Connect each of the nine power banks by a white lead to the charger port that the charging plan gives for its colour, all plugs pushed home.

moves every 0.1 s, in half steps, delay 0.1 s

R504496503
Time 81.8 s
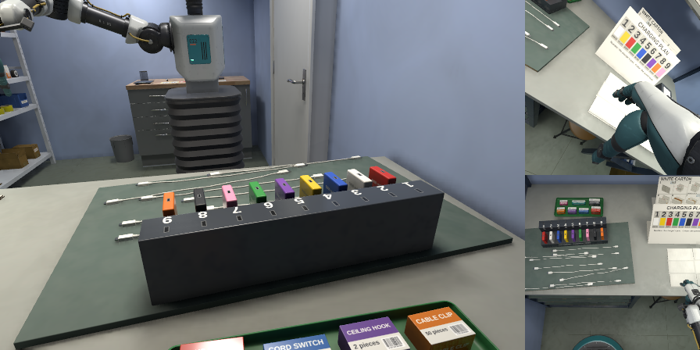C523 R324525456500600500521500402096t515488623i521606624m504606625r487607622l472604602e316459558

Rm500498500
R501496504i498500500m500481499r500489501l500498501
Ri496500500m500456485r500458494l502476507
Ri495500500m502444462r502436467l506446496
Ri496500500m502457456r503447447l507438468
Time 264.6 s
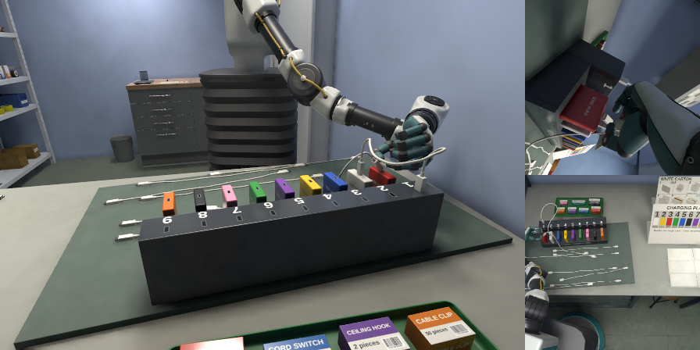C523 R552552390406523475526498403008t517530606i518564608m506543573r490541563l479539557e527525471

Rl500500502
Rr500499501
R498486502r500499501
R498472502498500500500
R496468501r500500501
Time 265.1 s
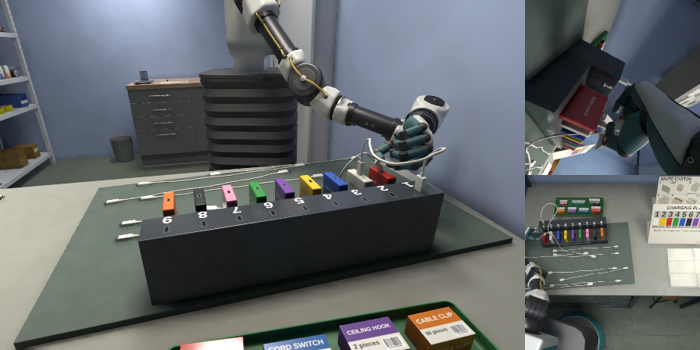C523 R552551390406523475525497403007t517531606i518563608m506543574r490540565l479538559e526525470

R496478501
hold
R496496501
Rl500501500
hold
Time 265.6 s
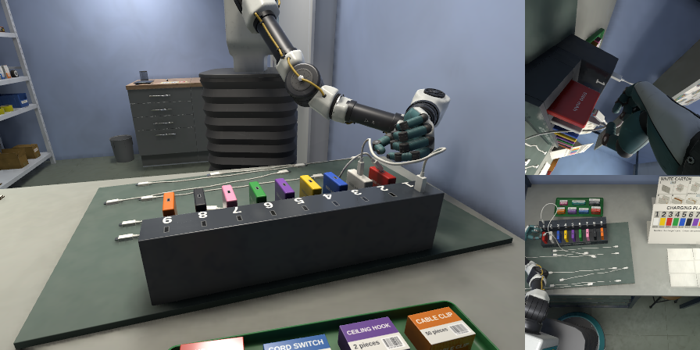C523 R551548390406523474525497403007t517531606i518563608m506543574r490540566l479538559e525525469

hold
R499494504500500498500t501505500i501495500
hold
Rt500504500
Rt500502500i500495500
Ri500495500
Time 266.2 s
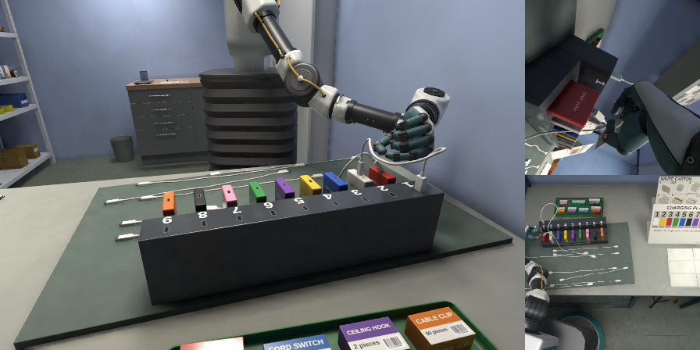C523 R551548390406524475525497403001t518535606i519559608m506543574r490540566l478539559e525525469

Rt500496500i500495500
Ri501495500
Rt500500499i500499499
Rt500505498i500498498m500500498r500500498l501500499
R499500504t500504500i500498500m500501500r500499500l501500500
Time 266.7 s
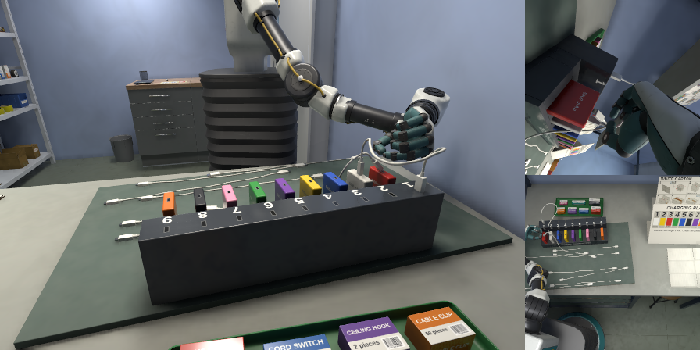C523 R551548390406524475525497403000t518534606i519553608m506543574r490540566l478539559e525525469

R499506504t500504501r500500501
R497510504t500503501m500500501r500500501
R498508502t500504501
R498508502t500504500
R500506502t500500499i500499499
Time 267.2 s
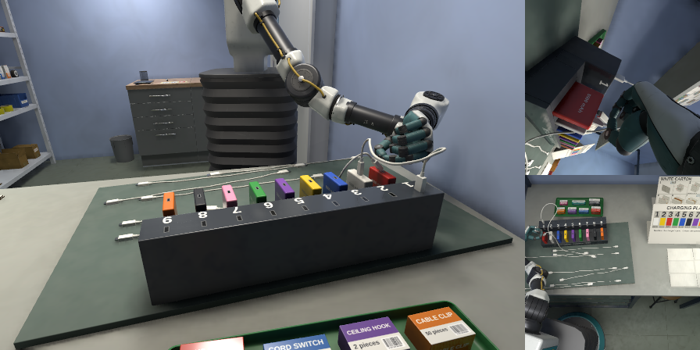C523 R551550390406523475525497403000t518539607i519552608m506543574r490540566l479539559e526525470

R499506504t501502498i501497498m500500499r500500498l500500499
R497506504m500500497r500500497l500500498
R497506504t500502499l500500497
R498506502t500502499m500500497r500500497
R500506502m500500497l500501498
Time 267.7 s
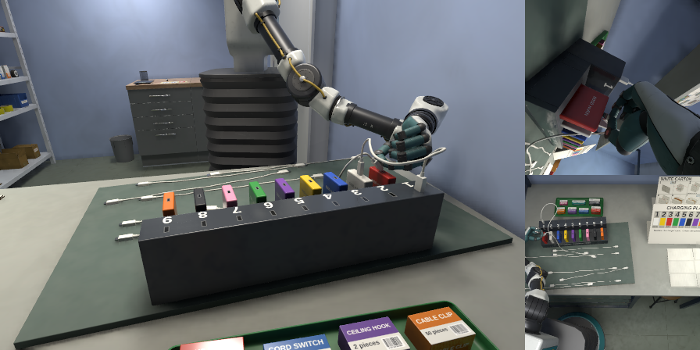C523 R551553390406523475525497403000t518539606i520551608m506543571r490540564l479539557e527525471

R500506502r500501498
R497504504t500503498i500497498
Rt501505497i501495497m500501498r500501498l500500498
R497498504t500503499i500497499m500500497r500500497
Rr499501498l500500498
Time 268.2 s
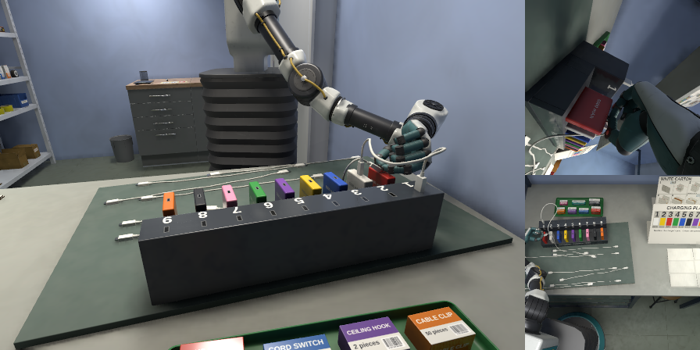C523 R551555390406524475525497403000t518540606i520551607m506544568r490541561l479540555e527525471

Rm500500498
R498494502t501504498i501496497
R500488502t501508496i501493495
R504480503500500498500t502511494i502490493r500501499l500501499
R505474505502500490500m500501498r500501498
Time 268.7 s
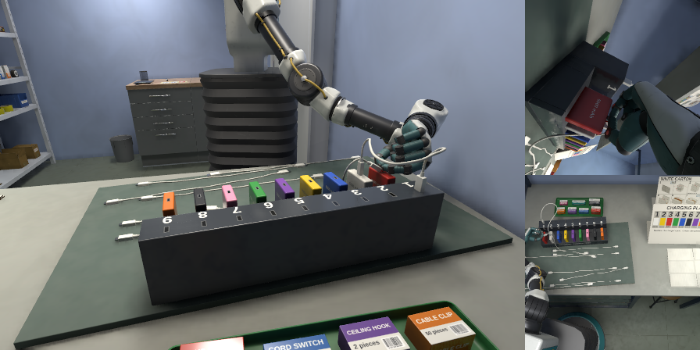C523 R552554390406524475525497403000t518540606i522550607m506544566r490542559l478540553e527525471

R503474505506500481500t502511494i499491494
R500476502507500471500t502506496i500495496m500500501r500499501l501499501
R496482501511500465500t501496499i499506499m500500506r500500502l501499504
R496486501511500463500t501490502i498513501r501497505l501498506
R496486501511500463500t501489501i497513501m500500506r500498507l500499503
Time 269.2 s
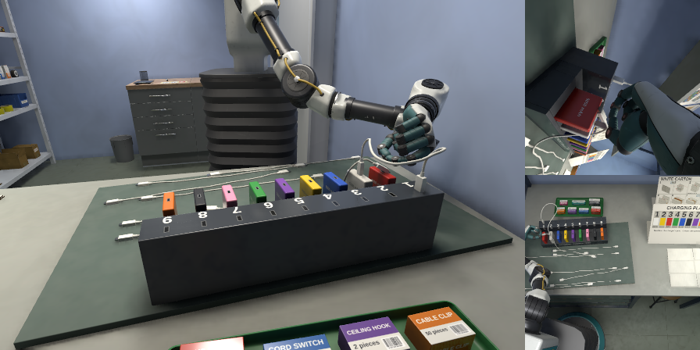C523 R552550390414545476525498403000t517540605i521552606m506544568r490542559l479540555e519526466

R496486501511500463500t500492501m500499505r500499505l500500502
R496488501511500463500i499504500l500500502
R496488501511500461500r500500501
R496488501511500463500r500500501
R496488501510500467500
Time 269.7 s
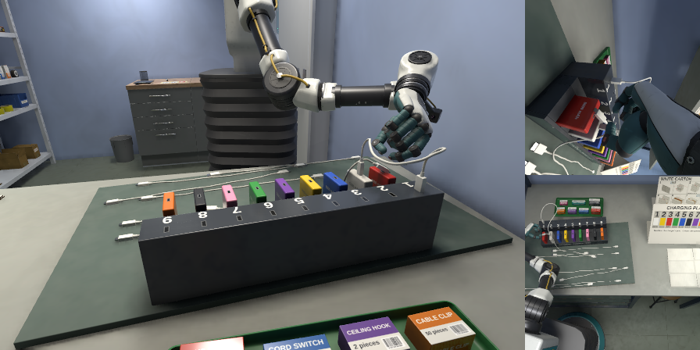C523 R552549390433572482525498403009t517530606i518564608m506544574r490540566l478539559e506523457

R496490501509500473500
R496492501508500479500
R498494502505500485500
R500494502504500491500
hold
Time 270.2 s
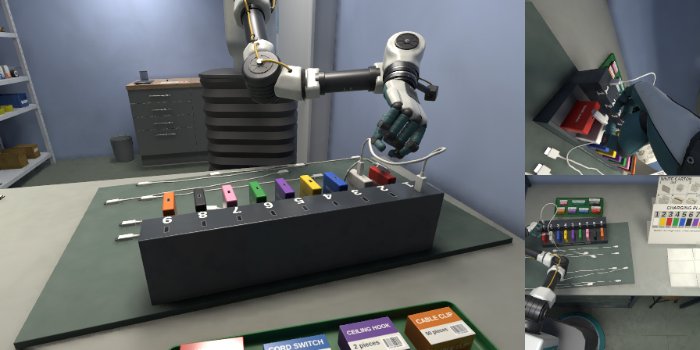C523 R552549390448584486525500403009t517530606i518564608m506544574r490540566l478539559e496516450

hold
hold
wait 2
R502498502
hold
hold
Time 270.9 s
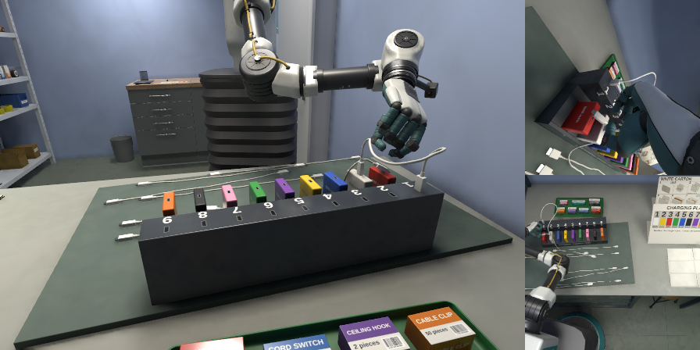C523 R553549390449585487525500403009t517530606i518564608m506544574r490540566l478539559e496516450

hold
R501496504
R505496505 B500500498
R511496506498498500500 B500500495
R519498510500496500500 B501500491
R526498513500494500500 B501500488
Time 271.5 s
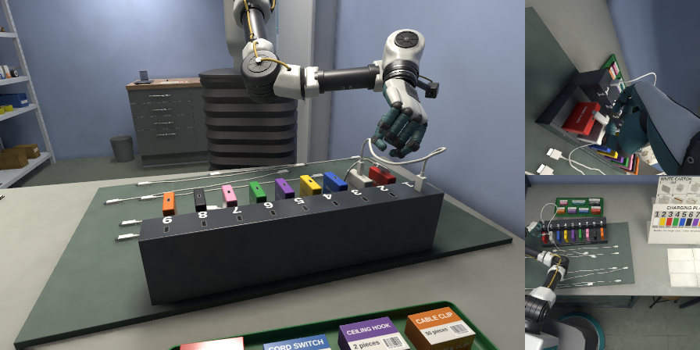C523 R553548390449585487525500403009t517530606i518564608m506544574r490540566l478539559e497518452

R536496515500494500500 B501501485
R539496518500492500500 B501501483
R543496520500492500500 B501501481
R547498521498492500500 B501500479
R549498521498492500500 B501500478
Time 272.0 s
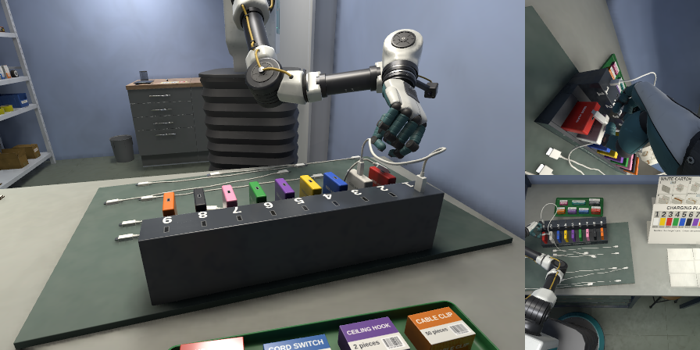C523 R552548390449585487525500403009t517530606i518564608m506544574r490540566l478539559e501523458

R549496521500490500500 B502501478
R549496521500490500500 B502501479
R547496521500492500500 B501501480
R543496520500492500500 B501500482
R536496517500492500500 B501500484
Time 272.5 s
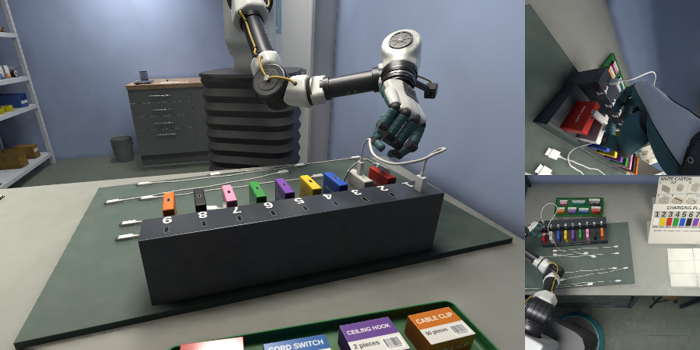C523 R552549390449585487524500403009t517530606i518564608m506544574r490540566l478539559e506525463

R530498514500494500500 B501500486
R522498510498496500500 B501501489
R515496509 B500501492
R509496508500498500500
hold
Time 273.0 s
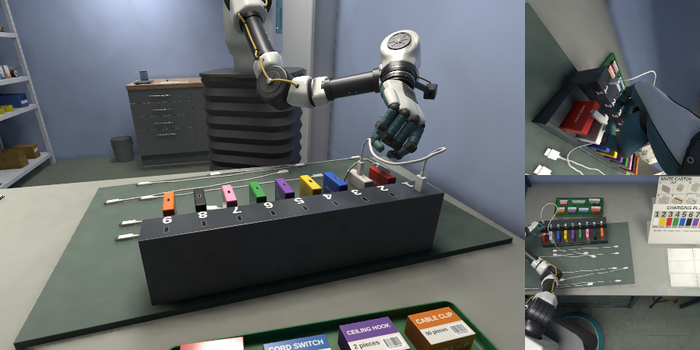C523 R551549390449585487524500403009t517530606i518564608m506544574r490540566l478539559e507526466

hold
hold
hold
hold
Ri500499500
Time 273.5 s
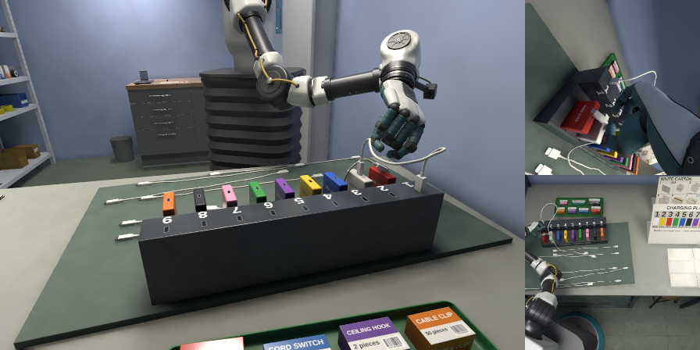C523 R551549390449585487524500403009t517530606i518564608m506544574r490540566l478539559e507526466

R498496502501500494500
R498498502503500486500
R496498499504500478500
R494498499505500472500
R494496499506498469500
R494498501506498467500
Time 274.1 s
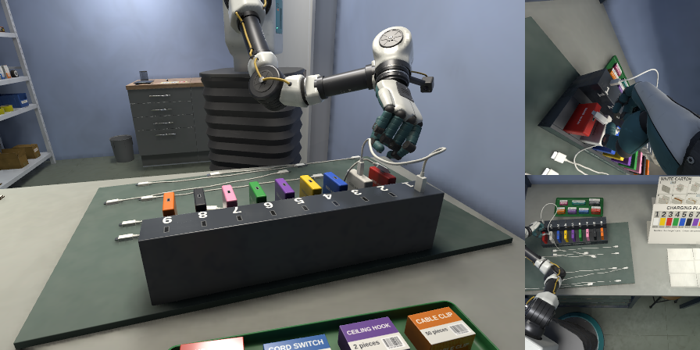C523 R551549389463592490524499403008t517530606i518564608m506544574r490540566l478539559e497525461

R496498501509500465500
R496500499509500465500
R496500499509498465500
R496500499507498465500
R496498501508500469500
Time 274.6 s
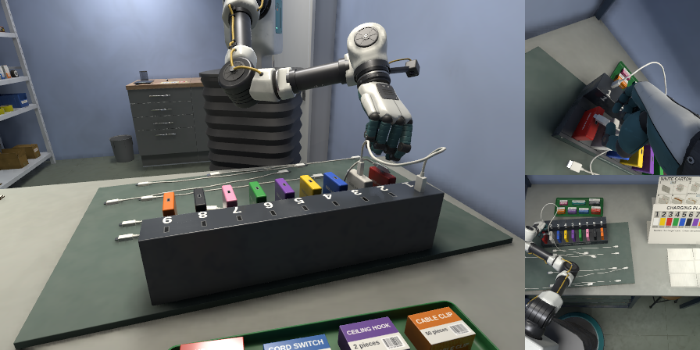C523 R552551389492600496525498403008t517530606i518564608m506544574r490540566l478539559e477517453

R498498502507500473500
R498498502506500481500
R500500502503500486500
R500498502501500492500
Rl501499501
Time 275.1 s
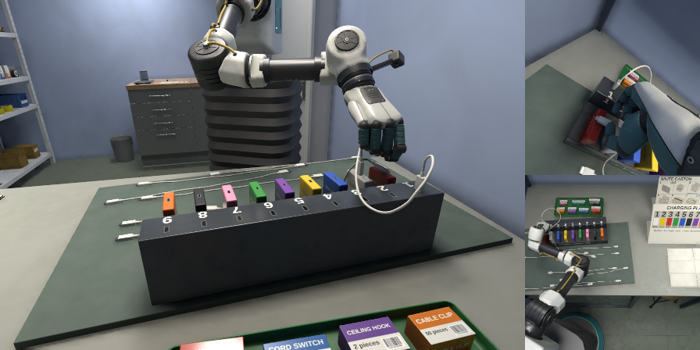C523 R552551389510599500525497403008t517530606i518564608m506544574r490540566l478539559e466507448

hold
R502498502
hold
hold
hold
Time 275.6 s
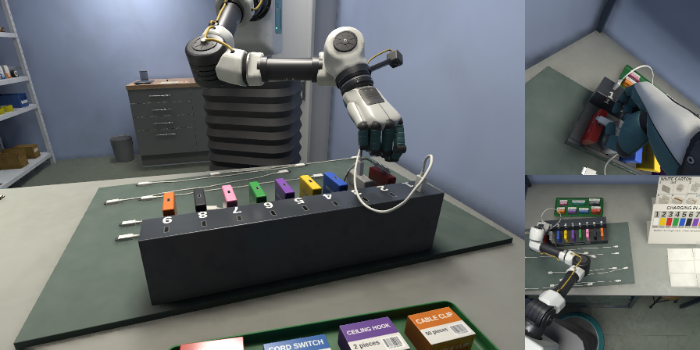C523 R552551389511599500525497403008t517530606i518564608m506544574r490540566l479538560e466507448

Rl500501500
R500500500501500496500
R498508500503500493500l500501499
R496516499506500491500
R496520499506500489500
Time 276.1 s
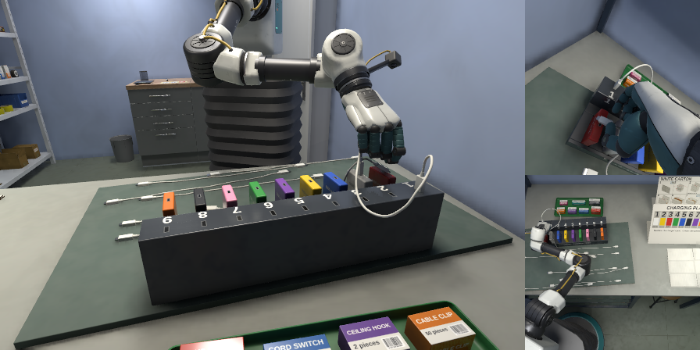C523 R551553389515599502525498403008t517530606i518564608m506544574r490540566l479540559e464505447

R498520500
R500516502
R502512502500500498500t500502500i500498500
R502510502t501507498i501494498m500500498r500500498l500500499
R502508502t501512495i502489494m500500497r500500497l500500498
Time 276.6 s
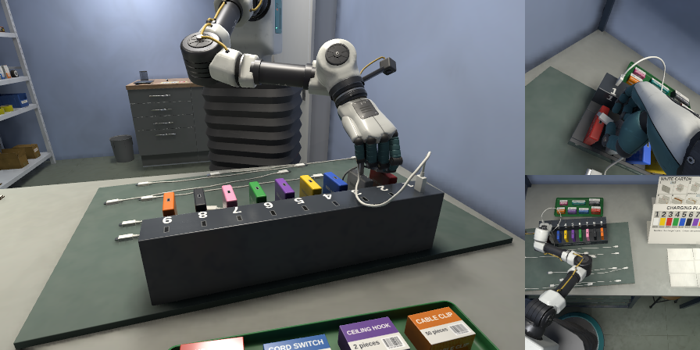C523 R551556388519598504525499403006t517532606i518562607m507543573r490540566l479540558e463506448

Rt501513494i502488493m500500497r500500497l500500498
Rt499496502i499504502m500500502r500500502l500500502
Rt499490504m500500502
Rt499491505l500500504
Rt500494503m500500501r500500503l500500504
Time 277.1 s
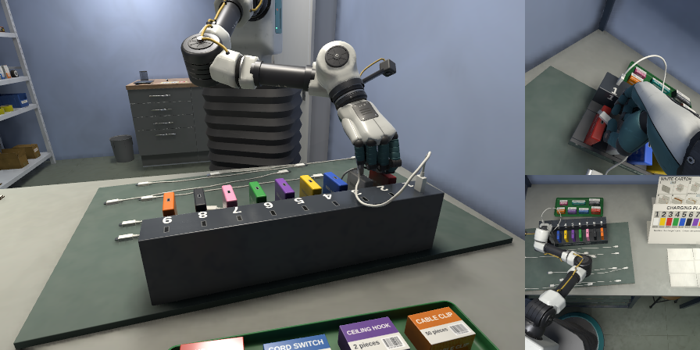C523 R551556388519598504525499403005t517533605i518561607m507543573r490540566l478540558e463506448

hold
Rl501499504
hold
hold
Rt500504500i500496500r499500500l500500501
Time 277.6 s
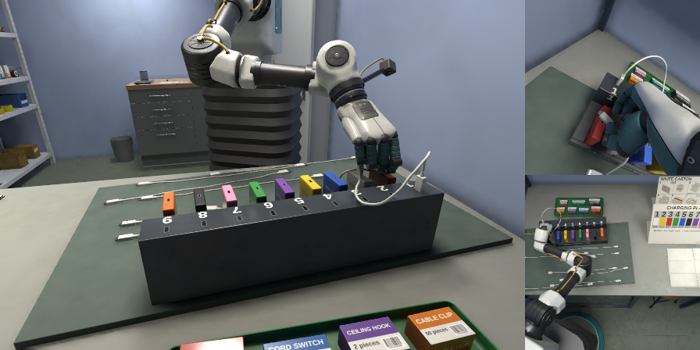C523 R551556388518598503525499403007t517530607i518562608m507543574r490540567l479538561e463506448

R502506502t500505499r500500499l500501499
Ri500495500
Ri500495500
Rt500502500i500495500
R499504504i501495500
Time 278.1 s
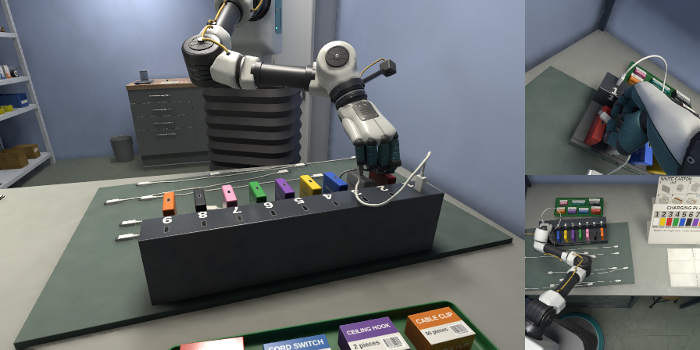C523 R551557388518598504525499403000t517536606i519556608m507543574r490540566l479539559e463507448

Rt500497501i501495500
Ri501495499
Ri501495499
Rt500501500i500499499
Rt500504499i500498499m500500499r500500499l500500499
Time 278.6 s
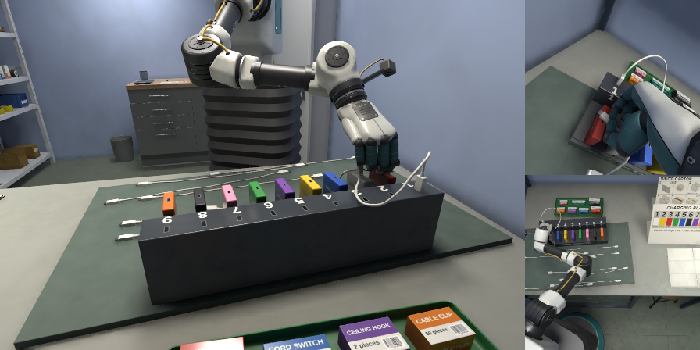C523 R551557388519598504525499403000t517535606i520549607m507543574r490540566l479539559e463506448

Rt501507498i501497498m500500497r500500498l500500498
R502500502499502504500t500504499i500499499m500500498l500500499
R502496502498502510500t500498500i499507500m499500500r500499500l500500501
R504490503495500517500t500493502i498513501m500500502r500500502
R505484505494500523500t500492503i498513501m500500502l500500502
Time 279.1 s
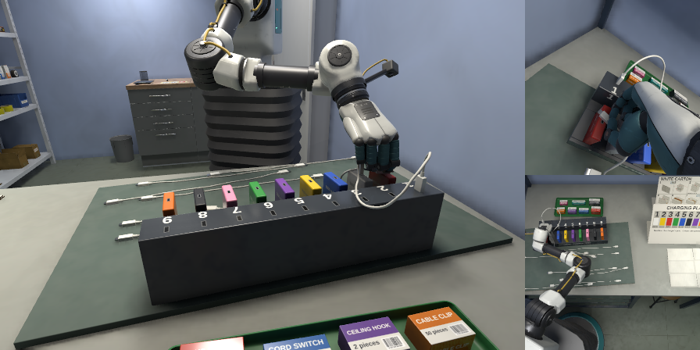C523 R551556388512599502525499403000t518536605i519555607m506543573r490540565l479539558e467510450

R505482505495500526500t500493503m500500502l500500502
R505482505495500526500t500497500
R503486505494500519500
R503488505495500515500
hold
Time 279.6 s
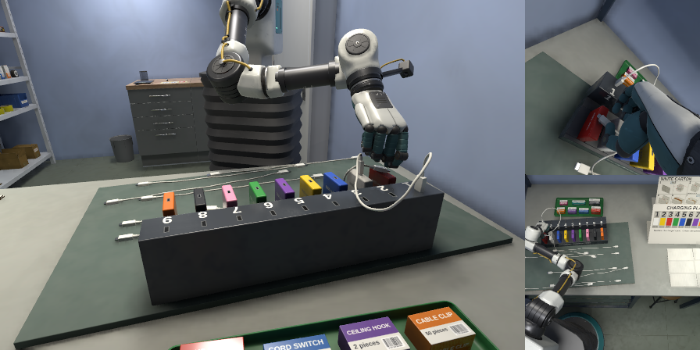C523 R551553389494600498525500403008t518530607i518563608m506543574r490540566l479539560e478518454

hold
hold
R497496504500506498500i500501500
R495498505501516496500
R495498505501524492500
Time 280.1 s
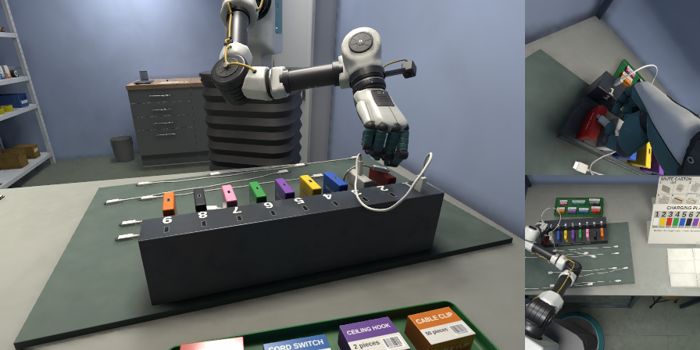C523 R551553389493600499520500402009t518530607i518564608m506543574r490540566l479539560e480519454

R495498505500530490500
R495502507500532490500
R494508509501528492500
R497510506501518496500
R497512504
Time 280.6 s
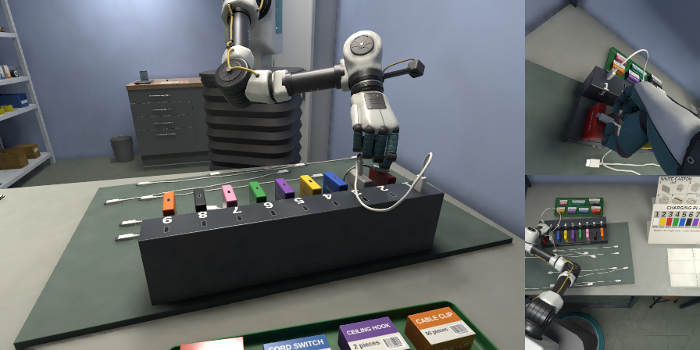C523 R550555390500600500497500400009t518530607i518564608m506543574r490540566l479539560e482522456

R500510502
R500508502
R500504502
hold
hold
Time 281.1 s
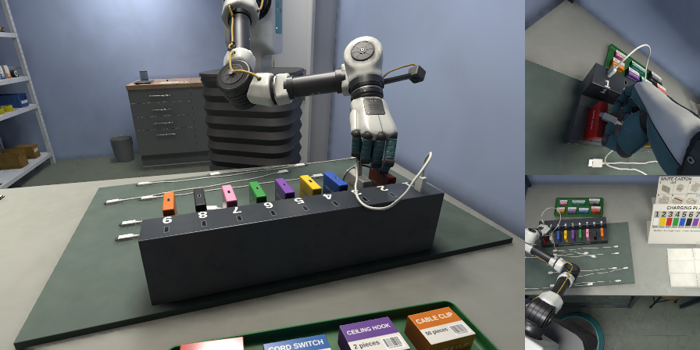C523 R550557390500600500497500400009t518530607i518564608m506543574r490540566l479539560e482523457

Rt500505500i500495500
hold
Ri500495500
Ri501495500
Ri501495500
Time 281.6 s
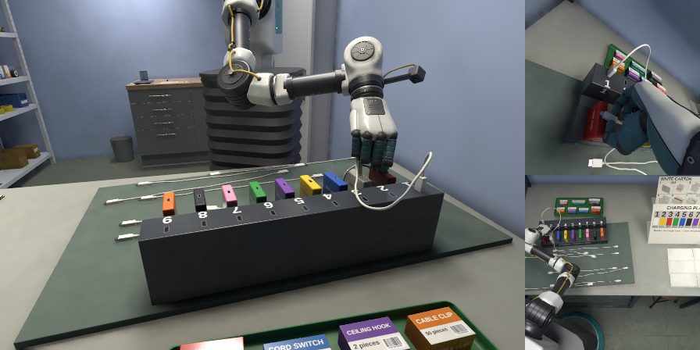C523 R550557390500600500497500400002t518534607i518559608m506543574r490540566l479539560e482523457

Rt500498499i500499499
Rt500502498i500496498m500500499r500500499l500500499
Rt501504497i501495497m500500497r500500497l500500497
Rt501505498
Rt500505498i501494497m500500497r500500497
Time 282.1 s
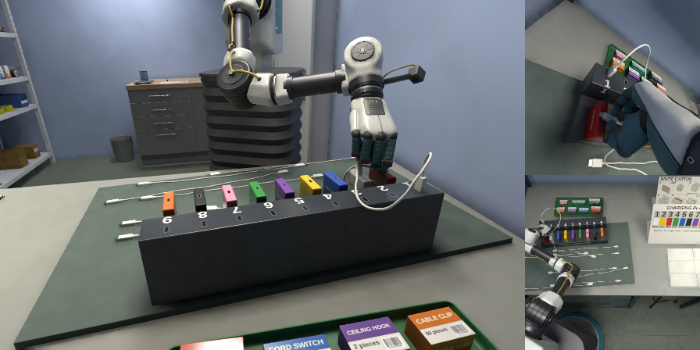C523 R550557390500600500497500400001t518534606i519557608m506543572r490540564l478540558e482523457

Rt500506498m500500497r500500497l501501498
Rt500507497i501493497m500500497l501501498
Ri502492496m500500497r500500497l501501498
Rt501508496m500500497r500500497l500500498
Rm500500497l500500498
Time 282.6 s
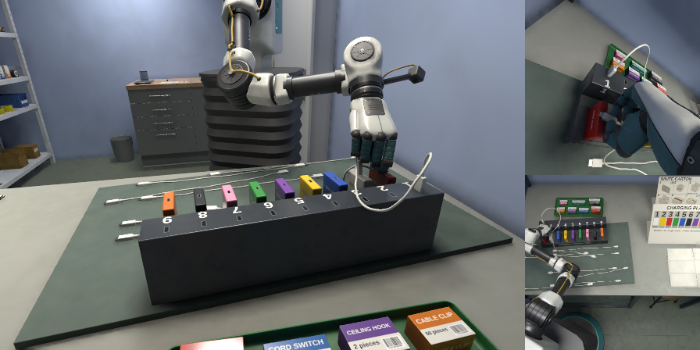C523 R550557390500600500497500400001t518534606i519556608m506543568r490541560l479541555e482523457

Rt501509496i501492495m500500497r500501497l500500498
hold
R502492502m500501498l500501498
R502486502
R500480502m500501498r499501499l500501498
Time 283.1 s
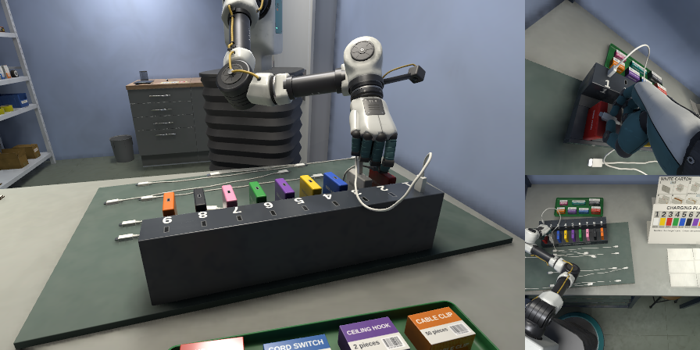C523 R550556390500600500497500400001t518534606i520556608m506544564r490542557l478541552e482522457

R499482504t500506497i500494497
R499488504t500504498i500496498
Rm500500501l501500500
Rr500500501l501499501
Rm500500502
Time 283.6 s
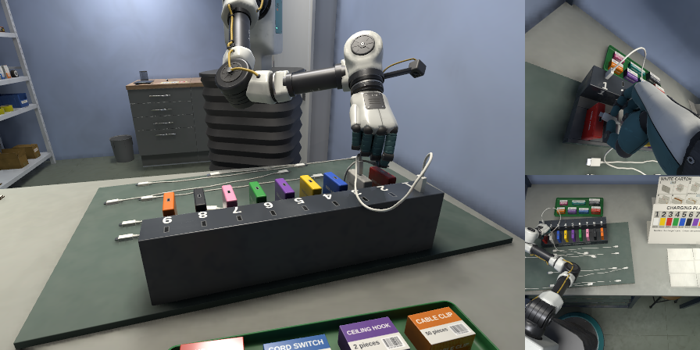C523 R550554390500600500497500400002t518534606i519557609m506545564r490542557l478541552e482522456

Rt500505498i501494497r500500502
Rt500509496i501491495
Rt501512494i502488493r500501500
Rm500500499r500501499l500501499
Rr500501498
Rm500500498
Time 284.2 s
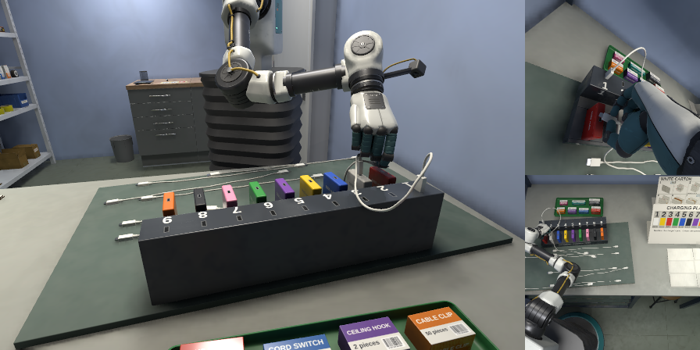C523 R550554390500600500497500400001t518534607i519556609m506545564r490543557l478542552e482522456

hold
hold
R502500502500496500500
R504506503500494502500
R504506501497494504500
R506504501
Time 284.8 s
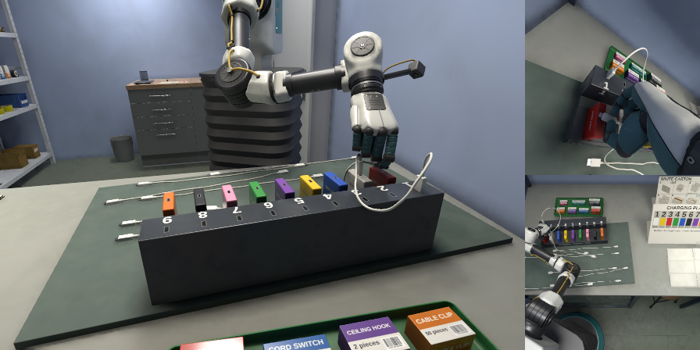C523 R550555390500600500499500400001t518534607i519556609m506545563r490543556l478542551e482522457

R504502503
R502502502
hold
hold
hold
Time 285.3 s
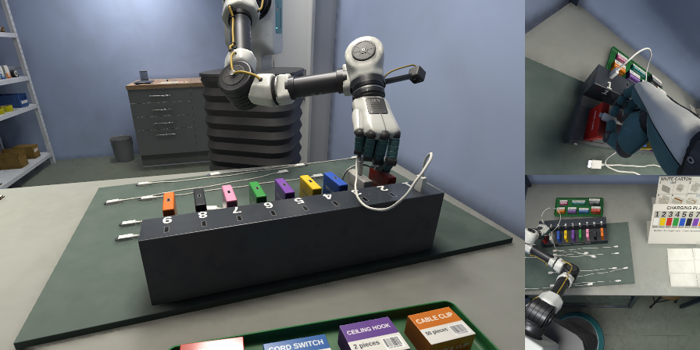C523 R551556390499600499500499400001t518534607i519556609m506545563r490543556l478542551e483523458

hold
Rt501511494i502490493m500500501
Rt500505497i500497496m500499505r500498503l501498502
Rt500498500i498505499m500501507r500498507l501498506
Rt500495502i496508500m500499510r500498508l501498507
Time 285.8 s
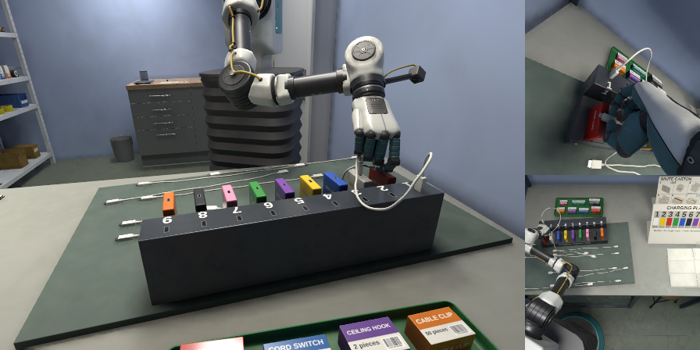C523 R551556390499600499500499400001t517534606i519557607m506544567r490541559l479540553e483523458

Rt500494502i498508500r500499506l500499506
Rt500496500i499505500m500500502r500499503l500499505
Rt500499499i500501500m500500501r500500502
Rm500500501r500500501l500500503
hold
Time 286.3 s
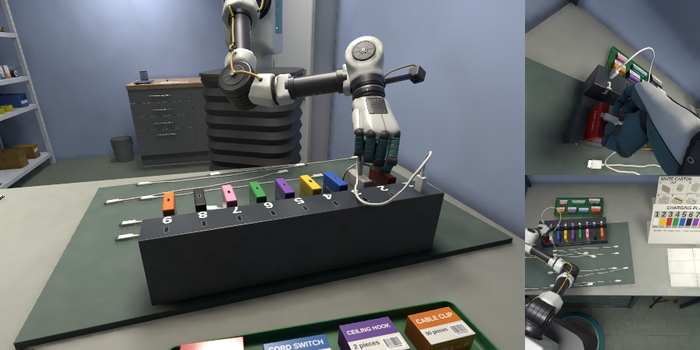C523 R551556390499600499500499400009t518530607i518564608m506544573r490540566l479538561e483523458

Rl501501501
hold
Rl501500499
Rl500500499
hold
